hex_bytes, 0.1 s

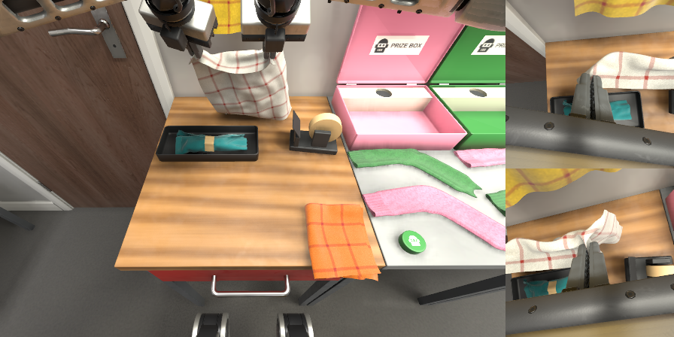R 36 221 486, 0 80 59, 100 0 1, 3. L -120 217 485, 1 80 60, 95 18 -25, 3. Base. Head 0 52. Camera 1249, 0 79 62, 100 0 0

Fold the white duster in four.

8037F07F0800800800FFF7FC7F37F7802813800F6C800800800800800
